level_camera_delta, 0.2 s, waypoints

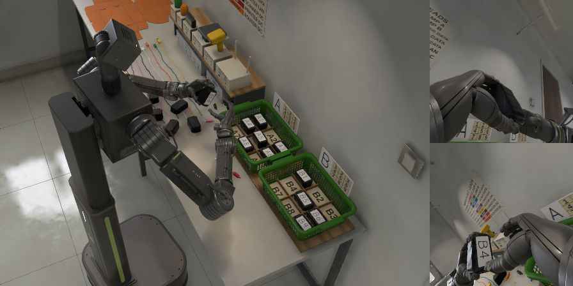R 29 1312 1433, -59 0 81, 79 -21 57, 61, tips 13 3 105, 17 77 105, 4 77 106, -11 77 102, -23 79 90. L -25 1303 1491, 58 0 -81, -52 77 -37, 74, tips 12 3 105, 18 -84 105, 4 -83 106, -11 -82 102, -23 -79 90. Base. Camera 2370, 1 73 68, 100 -1 0

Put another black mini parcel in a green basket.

R495497503482500525501t500499500i500500500m500499500r500500500l500501500 L506503488517501476485t500481501i499511502m500505500r500503500 B500500500
